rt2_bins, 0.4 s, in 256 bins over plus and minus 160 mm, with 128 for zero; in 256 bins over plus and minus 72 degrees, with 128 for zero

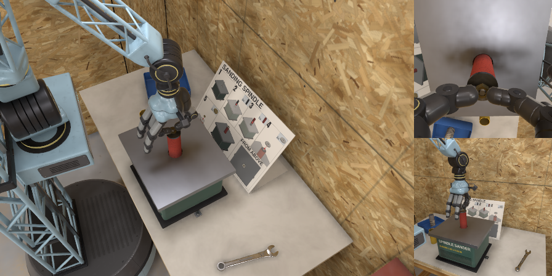R 427 -139 322, 1 0 -100, -100 -7 -1, 9, tips 0 -18 158, 30 95 176, 0 15 160, -30 95 176. Camera 265 -768 1183, 23 53 -81, 93 -37 2

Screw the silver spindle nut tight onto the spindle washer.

0 129 130 127 128 128 135 236 128 123 130 128 128 128 128 137 132 128 128 128
